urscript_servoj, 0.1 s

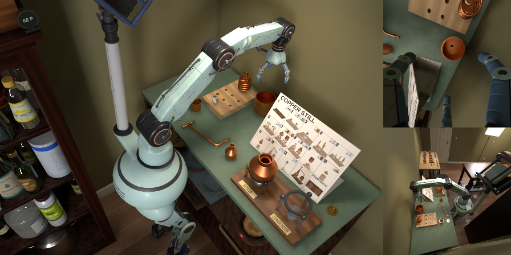R joints 0 42 52 0 82 10, 636 -4 1135, -1 0 -100, 98 -17 -1, 133, tips 0 -75 147, 64 37 147, -65 37 147. Torso joints 318. Base. Camera -386 -792 2157, 38 54 -75, 82 -57 0
servoj([0.0083, 0.7357, 0.9023, 0.0036, 1.4360, 0.1663])
rq_move(16)
set_thumb([0.000, -0.075, 0.147])
set_index([0.064, 0.037, 0.147])
set_middle([-0.065, 0.037, 0.147])
set_torso([0.318])
set_base([0.000, 0.000, 0.0000])

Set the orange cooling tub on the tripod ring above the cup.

servoj([-0.0140, 0.8051, 0.9042, 0.0055, 1.3575, 0.1866])
set_thumb([0.000, -0.074, 0.147])
set_index([0.064, 0.038, 0.146])
set_middle([-0.064, 0.038, 0.146])
